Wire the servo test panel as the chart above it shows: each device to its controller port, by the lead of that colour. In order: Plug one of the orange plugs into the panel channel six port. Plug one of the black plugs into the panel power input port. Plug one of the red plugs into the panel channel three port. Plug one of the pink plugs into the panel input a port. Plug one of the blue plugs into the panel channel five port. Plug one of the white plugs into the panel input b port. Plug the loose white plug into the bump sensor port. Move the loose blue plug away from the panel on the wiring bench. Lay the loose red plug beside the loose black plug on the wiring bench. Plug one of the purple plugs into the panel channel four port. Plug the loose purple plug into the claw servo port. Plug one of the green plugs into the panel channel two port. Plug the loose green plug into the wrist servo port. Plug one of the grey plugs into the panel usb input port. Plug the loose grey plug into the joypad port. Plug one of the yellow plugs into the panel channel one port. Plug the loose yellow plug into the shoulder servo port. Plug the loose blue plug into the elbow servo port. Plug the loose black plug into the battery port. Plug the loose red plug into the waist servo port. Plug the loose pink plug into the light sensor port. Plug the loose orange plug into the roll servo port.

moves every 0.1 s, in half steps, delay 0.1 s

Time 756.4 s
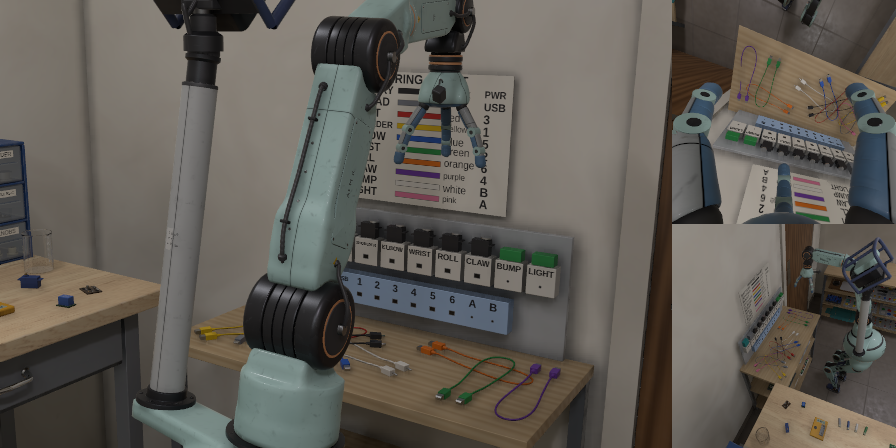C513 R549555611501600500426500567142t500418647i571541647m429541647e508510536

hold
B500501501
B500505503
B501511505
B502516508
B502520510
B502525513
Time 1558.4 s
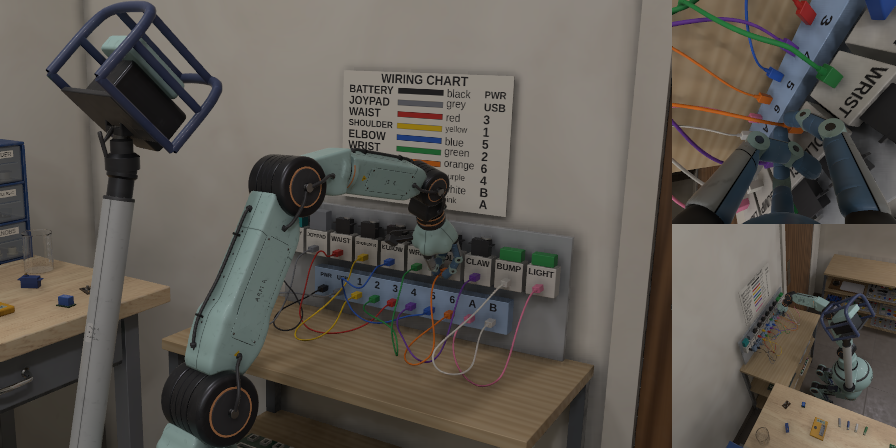C513 R558626670522586546548449571017t500528600i511502646m490502646e481565583

R490492487
R494494492i498494499m499496498
Rt500500499i495482496m498487496
Ri497486497m498484496
Ri499497499m500496499
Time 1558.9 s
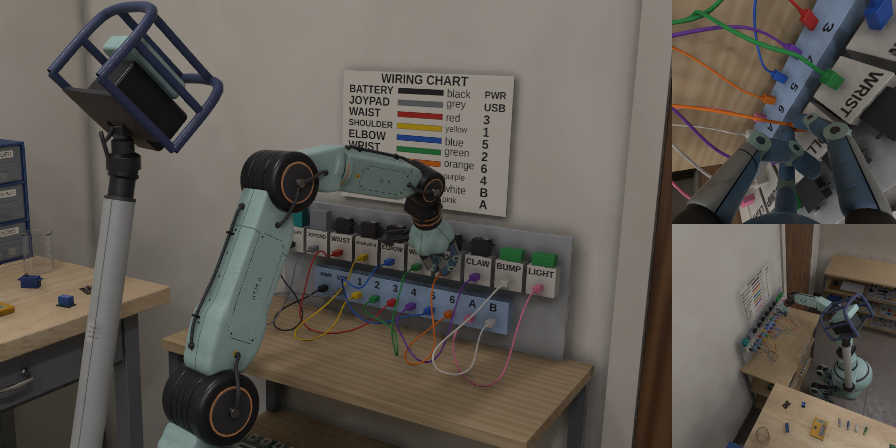C513 R556625667523585547548448571018t500528600i510505647m489504646e478562580

Rt500500501i508507500m491509501
Ri507507499m493510501
Rt500500502i508506500m491509501
Rt500500502i509506501m493506501
hold
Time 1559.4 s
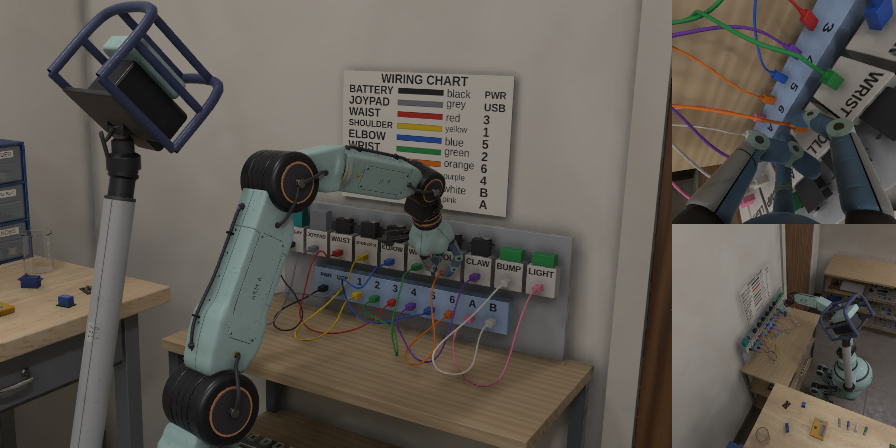C513 R556625667523585547548448571030t500528601i517509646m481510646e478562580

hold
hold
hold
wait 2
R497494495
R492486488
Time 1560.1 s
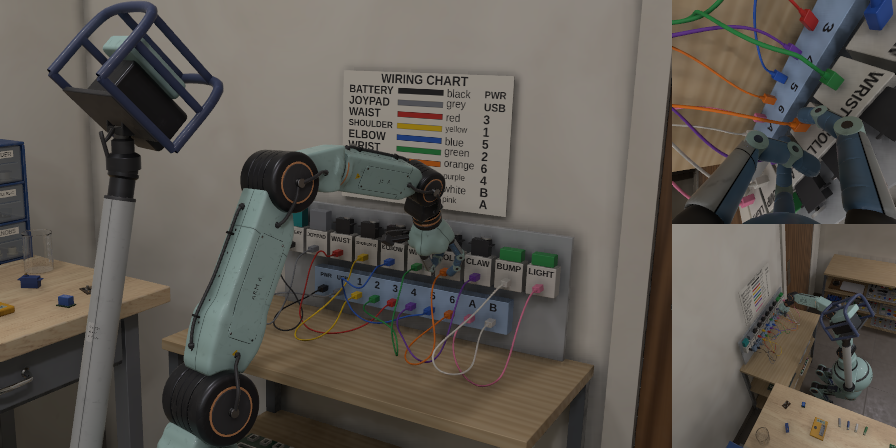C513 R556625667523585547548448571038t500528602i523513647m477513647e478562580

R487474478
R478466470500498500500
R461466466497492500500
R444468467497486500500
R425472470497482500500
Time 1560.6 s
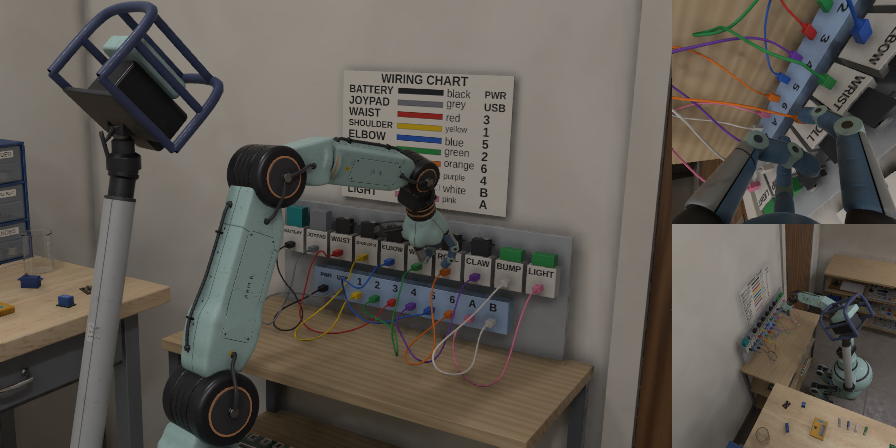C513 R549618660521585548544448573038t500528602i523513647m477513647e469558572

R416476472496478499500
R409476471496474499500
R410478473496474499500
R409478474496474499500
R409478474497476500500
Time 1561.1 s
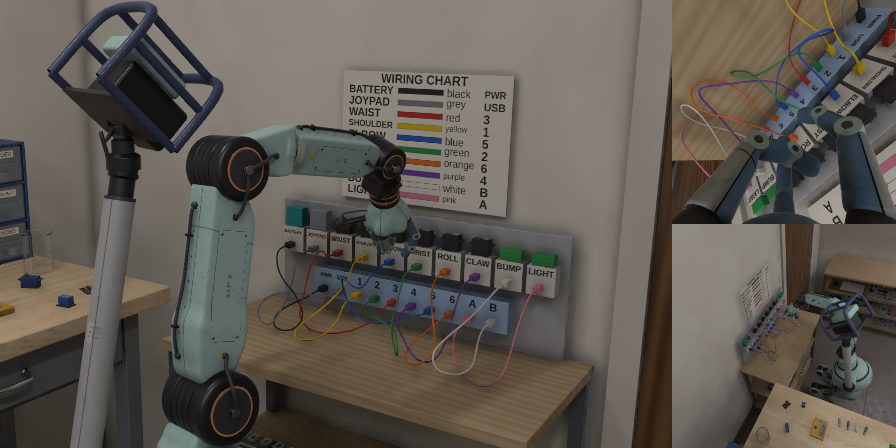C513 R525611652512586549526450582038t500528602i523513647m477513647e455554559

R410478473497476500500
R410478473496474499500
R412478474496474499500
R422480477497478500500
R443486483497484500500
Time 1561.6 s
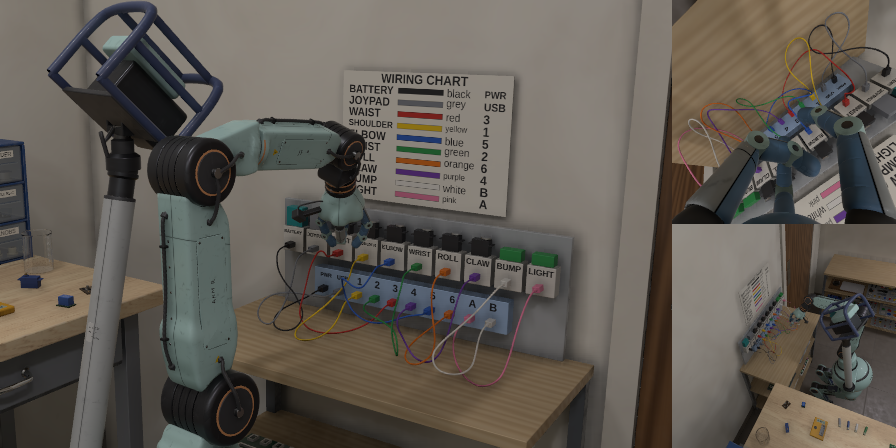C513 R501605644503587548506452587038t500528602i523513647m477513647e446554544

R465492488497490500500
R484496497
hold
R500500500
hold
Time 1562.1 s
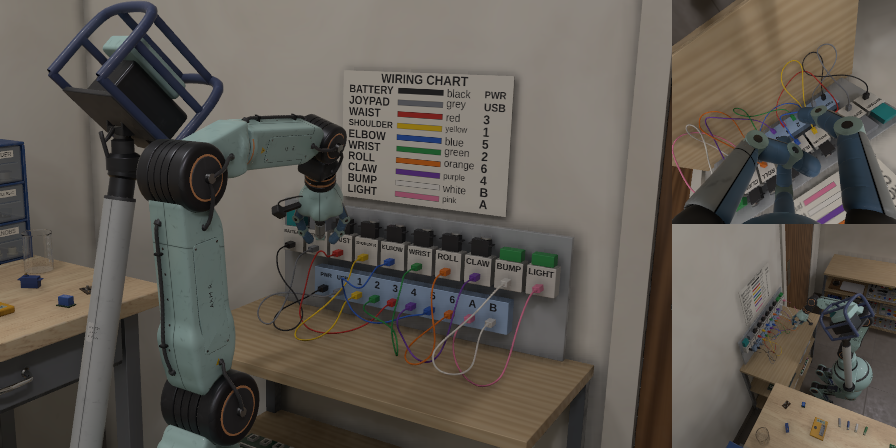C513 R494604642500588547500453588038t500528602i523513647m477513647e446554540

Rt500489519i497498500m503498500
Rt500455540i508504500m492504500
Rt500434541i518511500m482510500
Rt500428526i524514501m475514501
Rt500445509i532519500m468518500
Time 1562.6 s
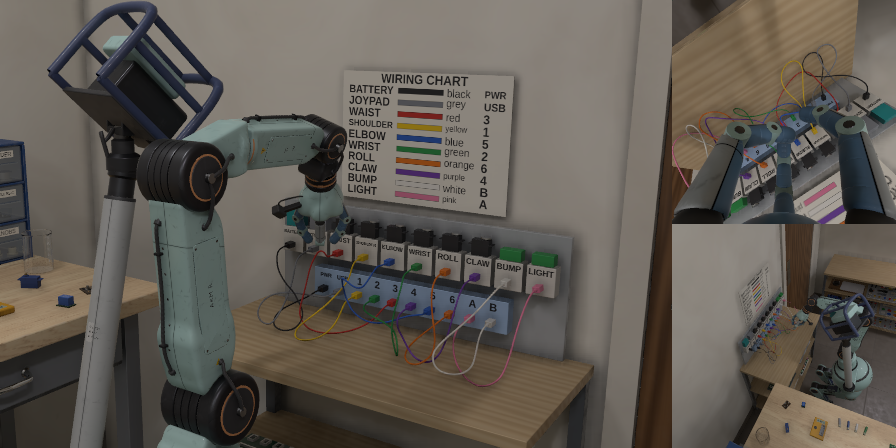C513 R494604642500588547500453588032t500493639i528516647m472516647e446554540

Rt500454502i532518500m468518500
Rt500467499i523513499m477513499
Rt500479498i512507499m488507499
Ri507504499m493505499
Rt500498500i505503499
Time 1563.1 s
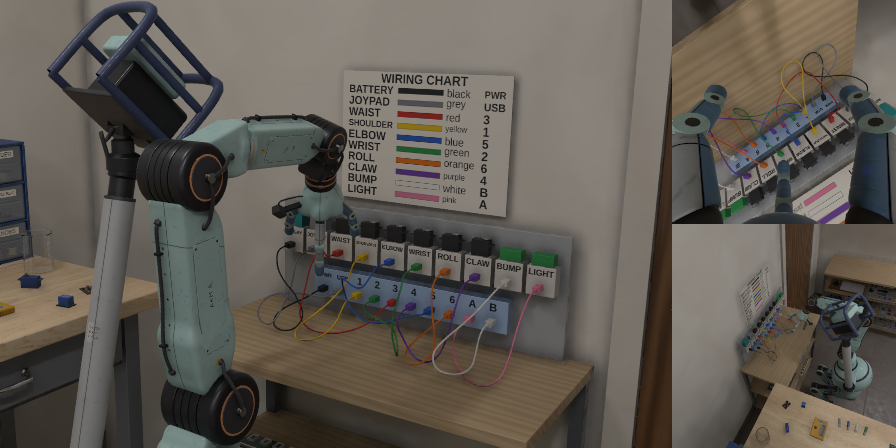C513 R494604642500588547500453588141t500419647i567539647m433538647e446554541

Rt500499500
Ri499500500m501499500
Rt500504501i495497501m504497501
Rt500524507i480489506m520488506
Rt500529507i480489505m520489505
Rt500530505i480488504m520489504
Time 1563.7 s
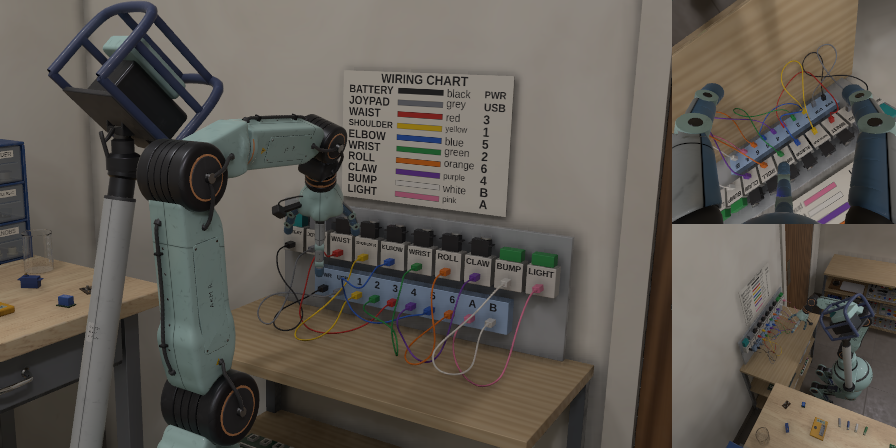C513 R494604642500588547500453588136t500424649i565538648m434538648e446554541

Rt500535500i480488502m520489502
Rt500536495i480488500m520488500
Rt500536491i480489499m520488499
Rt500534485i481489497m519489497
Rt500531481i483490495m517490495
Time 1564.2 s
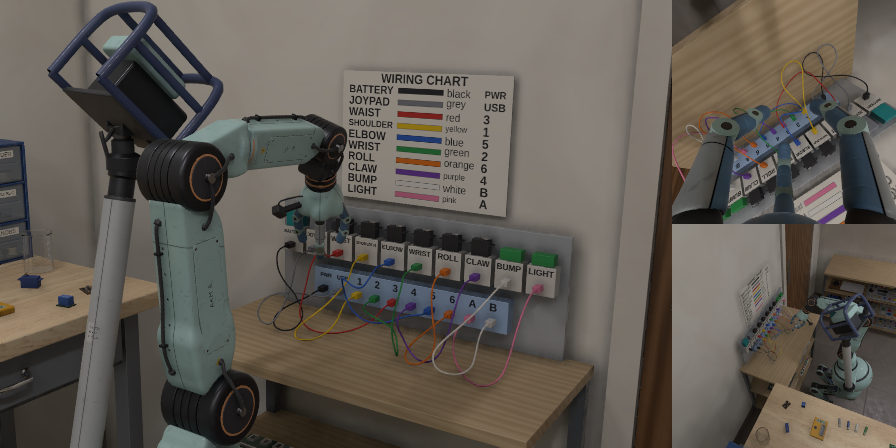C513 R494604642500588547500453588044t500483648i531518652m469518652e446554541

Rt500528478i487492495m513492495
Rt500524476i492495496m509495496
Rt500519478
Rt500514481
R506504500503502500500t500507485
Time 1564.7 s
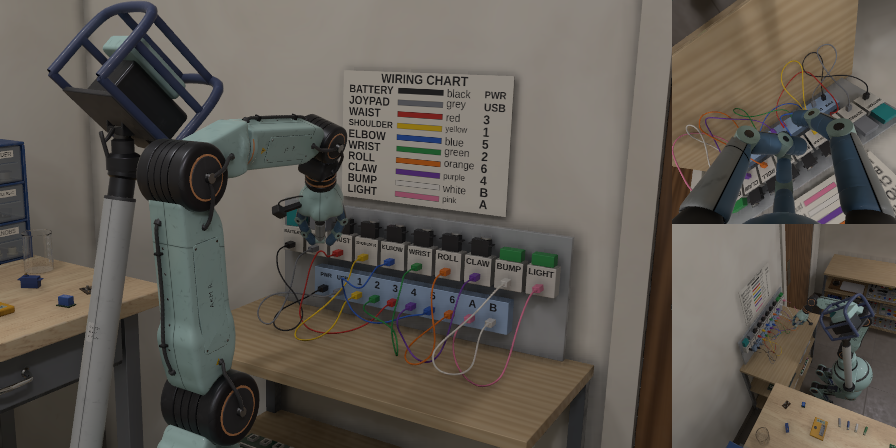C513 R494604642500588547500453588024t500524615i516509647m485509647e446554541

R517508502506504500500t500503492
R534514503511512499500t500500495
R550524503516520500500t500499496i499500500
R560528504518524497500t500499496
R567532505520528496500t500500496
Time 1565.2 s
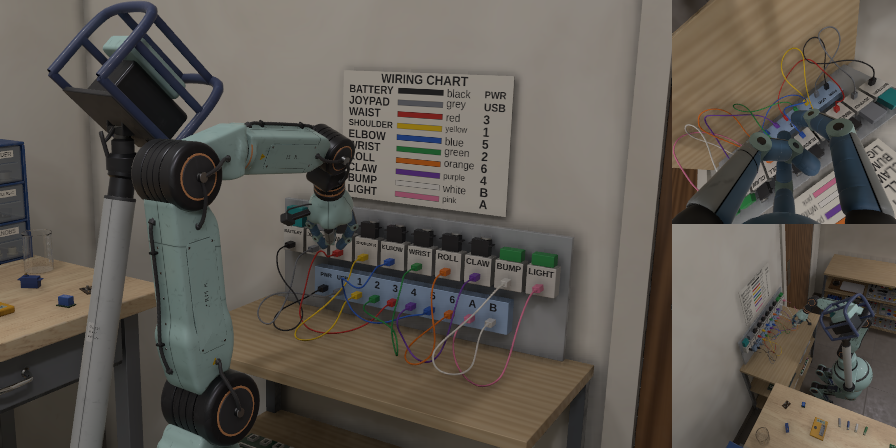C513 R503608643506583555510444583026t500528602i515509646m485509646e442554544

R569532506520528496500t500500498
R570532508519528493500
R570532508519530493500
R569532506519530490500t500500501
R567536508518528492500
